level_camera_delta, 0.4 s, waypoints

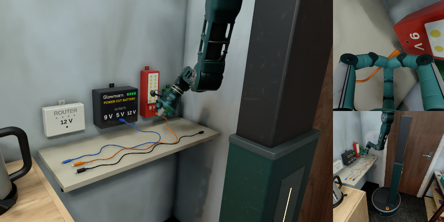R -16 346 1090, -41 79 46, 39 -30 87, 0, tips 0 -9 137, 5 3 134, -9 5 137. Base. Camera 433, 1 29 96, 100 -5 0

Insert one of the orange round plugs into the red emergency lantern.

R494498507501501501501t500514489i487492487m517490484
